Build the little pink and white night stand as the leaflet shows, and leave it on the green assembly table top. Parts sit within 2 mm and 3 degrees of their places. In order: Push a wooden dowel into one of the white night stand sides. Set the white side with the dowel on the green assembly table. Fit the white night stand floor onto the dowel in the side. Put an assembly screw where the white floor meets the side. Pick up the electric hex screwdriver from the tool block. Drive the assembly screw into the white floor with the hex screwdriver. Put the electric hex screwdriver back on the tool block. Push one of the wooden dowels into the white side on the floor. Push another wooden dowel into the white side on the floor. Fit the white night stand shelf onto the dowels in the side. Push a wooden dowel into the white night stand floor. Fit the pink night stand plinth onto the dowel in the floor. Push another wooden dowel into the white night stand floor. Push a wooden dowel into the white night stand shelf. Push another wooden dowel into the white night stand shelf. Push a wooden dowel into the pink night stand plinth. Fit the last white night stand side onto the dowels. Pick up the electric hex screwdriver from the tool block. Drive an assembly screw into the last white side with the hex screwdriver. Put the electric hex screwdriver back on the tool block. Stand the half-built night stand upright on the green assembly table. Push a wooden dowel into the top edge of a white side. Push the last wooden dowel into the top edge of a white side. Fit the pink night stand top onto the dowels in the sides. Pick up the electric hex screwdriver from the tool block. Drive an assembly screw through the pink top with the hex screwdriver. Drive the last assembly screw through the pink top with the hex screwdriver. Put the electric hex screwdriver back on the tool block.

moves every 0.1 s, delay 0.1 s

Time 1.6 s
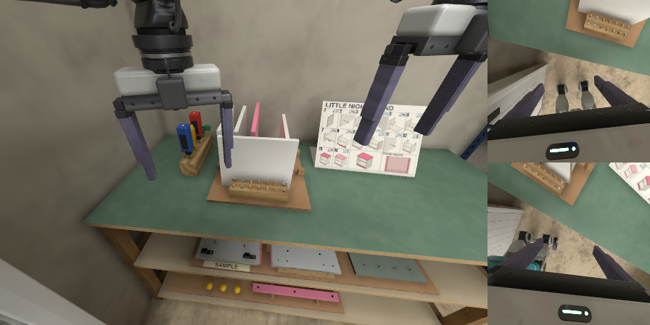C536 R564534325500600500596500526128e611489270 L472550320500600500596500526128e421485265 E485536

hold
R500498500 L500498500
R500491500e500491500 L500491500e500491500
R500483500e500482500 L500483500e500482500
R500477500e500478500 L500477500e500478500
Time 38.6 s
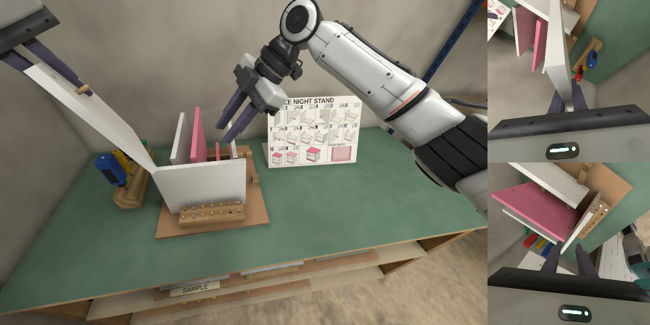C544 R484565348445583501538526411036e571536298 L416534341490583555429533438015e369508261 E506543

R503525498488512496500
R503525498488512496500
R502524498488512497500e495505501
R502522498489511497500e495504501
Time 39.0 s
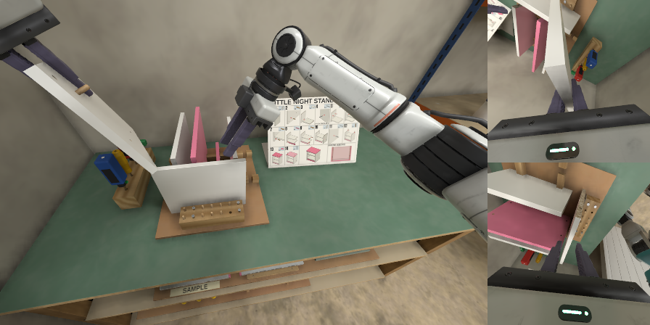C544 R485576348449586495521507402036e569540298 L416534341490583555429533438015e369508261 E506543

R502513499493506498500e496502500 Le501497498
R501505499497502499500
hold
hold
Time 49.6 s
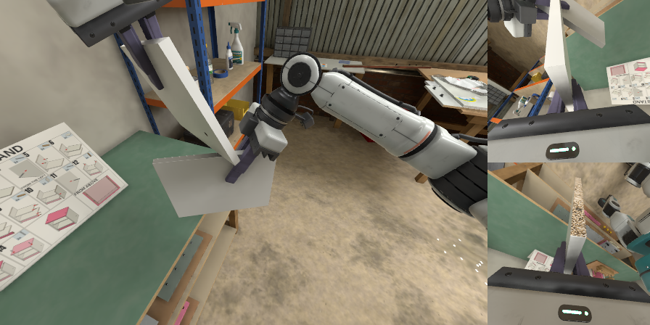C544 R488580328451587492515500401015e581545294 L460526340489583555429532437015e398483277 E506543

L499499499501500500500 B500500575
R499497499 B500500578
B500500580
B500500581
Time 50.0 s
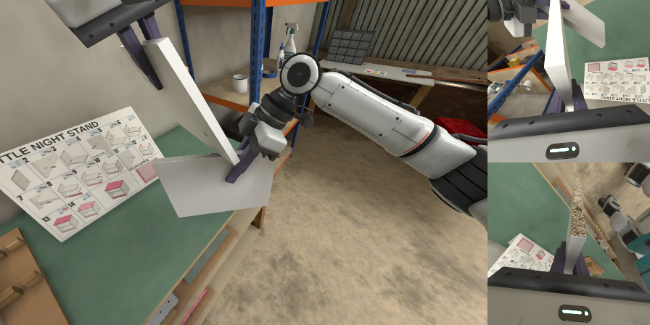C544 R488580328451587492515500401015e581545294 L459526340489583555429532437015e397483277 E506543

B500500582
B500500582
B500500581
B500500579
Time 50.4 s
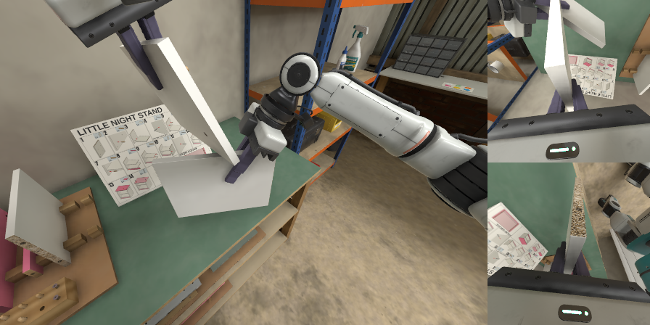C544 R488580328451587492515500401015e581545294 L459526340489583555429532437015e397483277 E506543

B500500576
B500500573
B500500569
R501497500501500501500 B500500564
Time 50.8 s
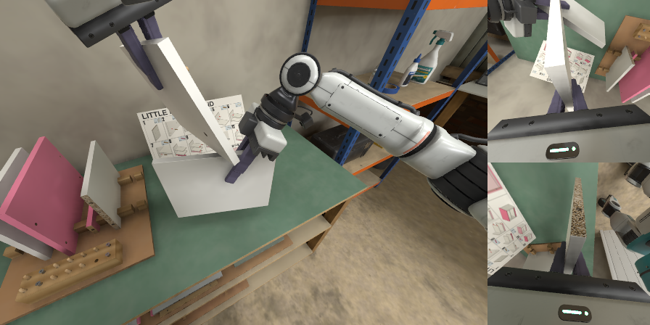C544 R488580328451587492515500401015e581545294 L459526340489583555429532438015e397483277 E506543

L501498499501500500500 B500500559
B500500553
B500500547
R501497499 B500500540
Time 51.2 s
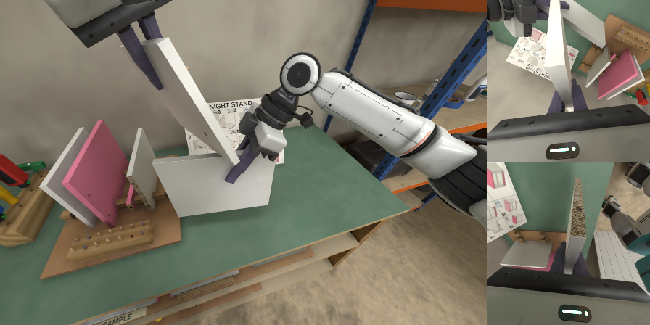C544 R488580328451587493515501401015e582545294 L459526340489583555429533438015e397483277 E506543

B500500533
B500500525
L502498500 B500500517
R502498500 B500500509
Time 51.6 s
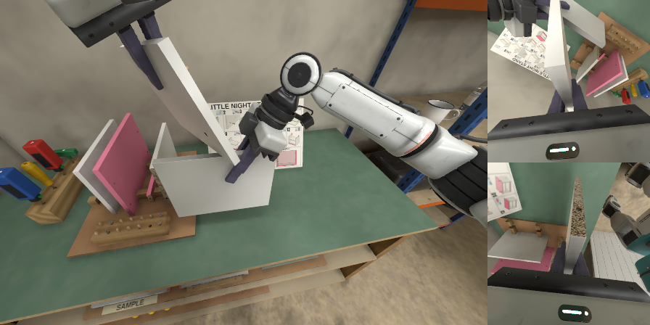C544 R488580328451587493515501401015e582545294 L460526340489583555429533438015e398483278 E506543

hold
hold
R500497499
hold
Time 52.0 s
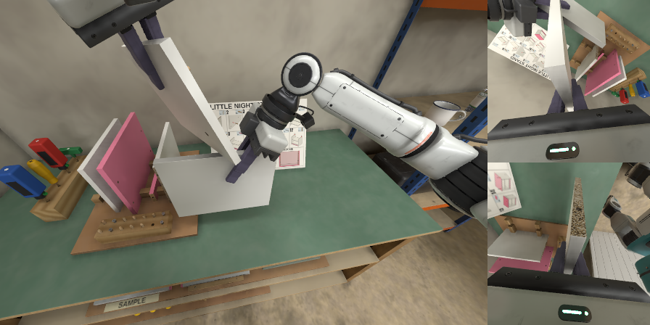C544 R488580328451587493515501401015e582545294 L460526340489583555429533438015e398483277 E506543

R500497499499500501500
hold
hold
R518505507500499501500
R537512514500497501500
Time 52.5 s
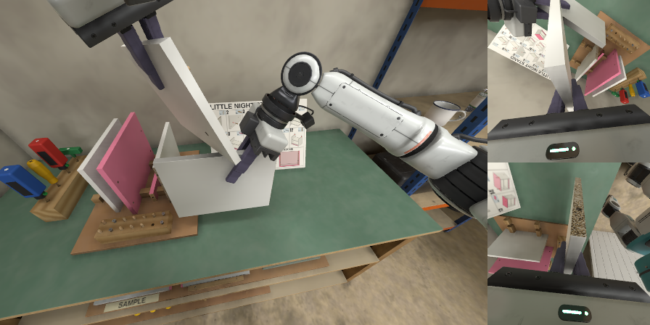C544 R489580328450586492516500401015e583546294 L460526340489583555429533438015e398483277 E506543

R546516517500496500500
R545515515500495500500
R544513513500494500500
R545513511500492500500
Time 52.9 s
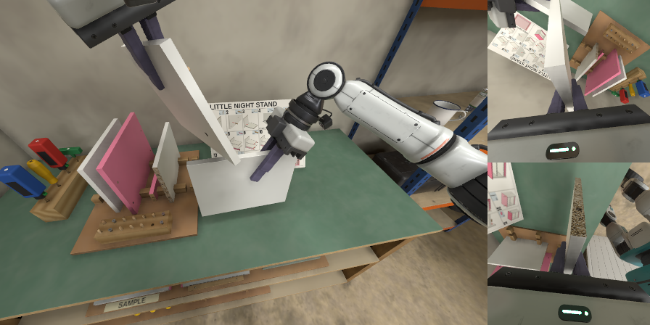C544 R508587335451586488523500403015e591549289 L460527340489583555429532438015e398483277 E506543

R546512511500492500500
R547512510500492501500 L502501498500500500500
R546512510501492501500 L510516496499501504500
R546512509501493500500e508496497 L520534494497502508500
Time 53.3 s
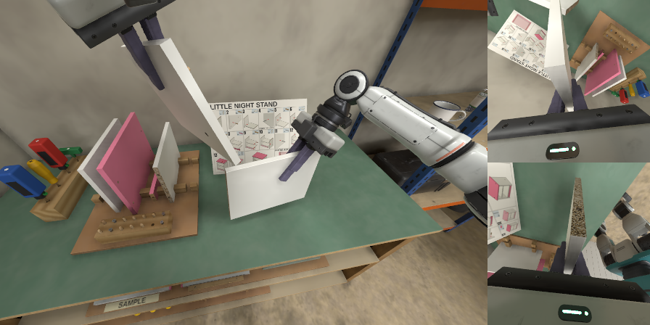C544 R531594341453586482537500407015e596550287 L462530340487583555428530438015e400483279 E506543

R547511509500494500500e506494498 L524542494496503510500
R546511509500495500500 L525542493496503509500
R541513507500496500500 L524542492496504508500
R534513504500497500500 L524542493496504508500e538505519
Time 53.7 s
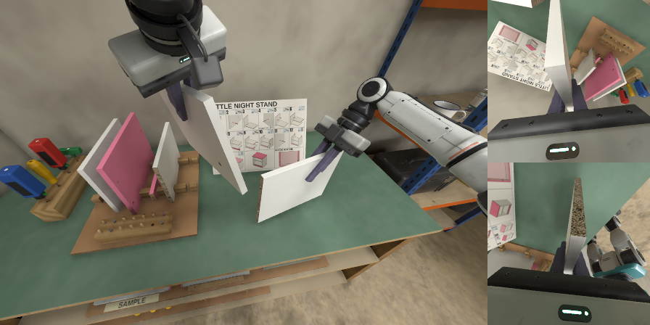C544 R548600344454586478544500410015e597549286 L471547338478584550423517439015e414484288 E506543

R516513499 L525541494497505508500e539507518
R498511495 L526541495497507507500e537511517
R493505495 L527541496498509504500e530514516
L528540497499511501500e526516514
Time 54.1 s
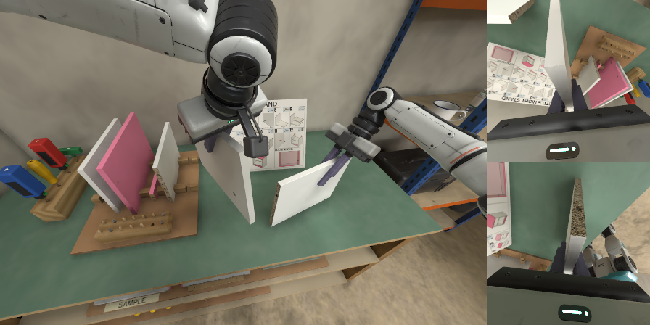C544 R553606344455587477545500411015e598551285 L482566336473583548416504446015e430489296 E506543

R499498499 L529540499501512500500e525518513
L529540502502510501500e529520513
L526540506503503503500e540523511
L521538509504497505500e547526508
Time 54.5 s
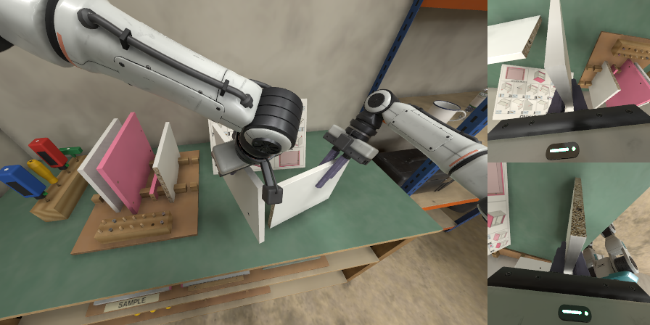C544 R553606343455587477545500411015e598551285 L496588337478582554409503458015e444498302 E506543

L513530507504496505500e536522504
L506521503e520515502
L501516500
L499514499501500500500
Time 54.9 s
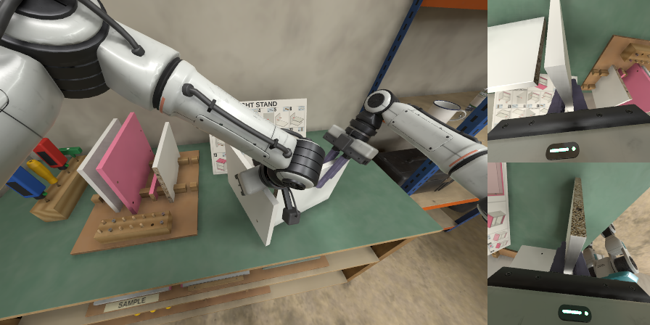C544 R553606343455587477545500411015e598551285 L500598339473579555411500455015e455506304 E506543

L499509500
L500503500
L500499499
hold
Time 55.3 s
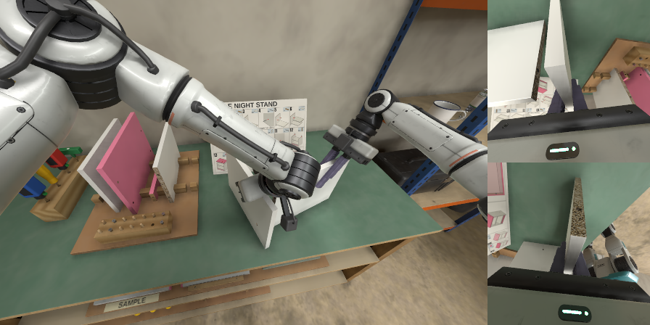C544 R553606343455587477545500411015e598551285 L500603339473578556411501455015e456508304 E506543

hold
R498499499499500501500 L500502499500499501500
R496501498 L500506500
R495503497 L500505499
